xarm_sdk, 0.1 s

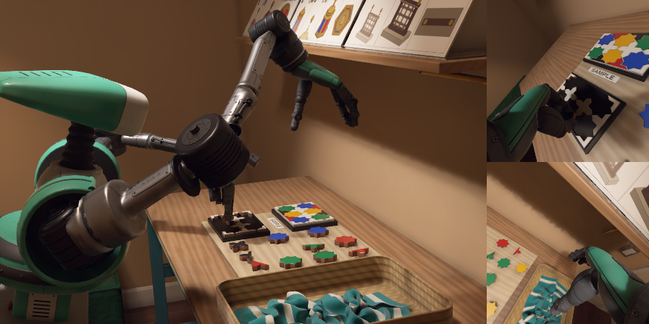R 585 -76 388, 0 0 -100, 100 0 0, 96, tips 15 -12 123, 21 106 124, 4 106 125, -13 107 122, -28 104 102. L 462 391 69, 1 -1 -100, -29 -96 1, 4, tips 15 -33 124, 16 -59 126, 6 -45 63, -10 -43 56, -22 -42 50. Base. Camera 148 -1398 636, 19 95 -23, 98 -21 -6
right.set_servo_cartesian([585.0, -76.2, 387.6, -179.9, 0.0, 90.1])
right.set_gripper_position(850)
right.move_thumb(14.9, -12.0, 123.1)
right.move_index(21.1, 105.6, 124.2)
right.move_middle(3.9, 106.3, 125.3)
right.move_ring(-12.6, 106.7, 121.6)
right.move_little(-28.2, 104.4, 102.2)
left.set_servo_cartesian([462.1, 390.5, 69.1, 179.6, -0.6, -16.7])
left.set_gripper_position(35)
left.move_thumb(15.1, -32.6, 124.2)
left.move_index(15.7, -58.7, 125.7)
left.move_middle(6.4, -44.6, 63.1)
left.move_ring(-10.0, -42.9, 55.8)
left.move_little(-22.1, -42.1, 50.5)
base.move(0.0, 0.0, 0.0)

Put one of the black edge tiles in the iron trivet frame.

left.set_servo_cartesian([452.7, 433.1, 64.7, 179.8, 0.0, -5.1])
left.set_gripper_position(0)
left.move_thumb(16.1, -44.3, 120.7)
left.move_index(17.6, -46.3, 121.3)
left.move_middle(6.3, -44.6, 62.9)
left.move_ring(-10.1, -43.2, 55.7)
left.move_little(-21.7, -42.1, 50.4)
base.move(0.2, 0.0, 0.0)
